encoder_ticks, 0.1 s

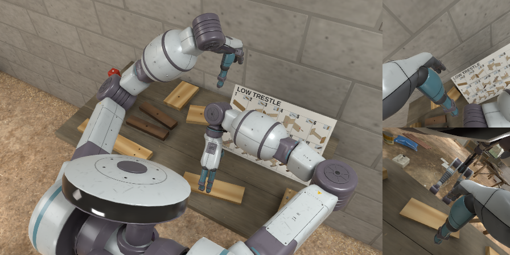R joints 114 23 -92 103 119 -98 -108, 534 25 116, 1 1 -100, -99 -16 -1, 119, tips 21 -14 152, 30 130 154, 6 130 155. L joints 113 28 -47 104 54 -113 53, 752 78 448, 0 0 -100, -100 0 0, 119, tips 22 14 152, 30 -130 154, 6 -130 154. Torso joints 409. Base. Camera -73 -300 1222, 53 36 -77, 51 -86 -4
3346,2310,1001,3215,3403,929,821,119,21,-14,152,30,130,154,6,130,155,3330,2365,1516,3227,2667,758,2652,119,22,14,152,30,-130,154,6,-130,154,409,0,0,2048

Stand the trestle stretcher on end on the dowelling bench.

3360,2299,982,3213,3411,927,800,119,21,-14,152,30,130,154,6,130,155,3330,2365,1516,3227,2667,759,2652,119,22,14,152,30,-130,154,6,-130,154,409,0,0,2048
